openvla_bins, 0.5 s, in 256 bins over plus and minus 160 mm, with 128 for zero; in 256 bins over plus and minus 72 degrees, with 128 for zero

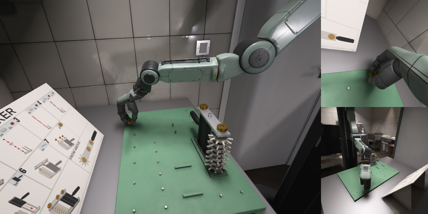R -143 60 702, 4 88 46, -86 -21 47, 17, tips 20 37 148, 31 74 150, 8 73 150, -13 50 69. Base. Camera 422, -4 -89 -46

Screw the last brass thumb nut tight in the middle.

173 107 84 127 109 118 5 128 128 128 128 128 128 128 128 128 128 129 128 128 128 128
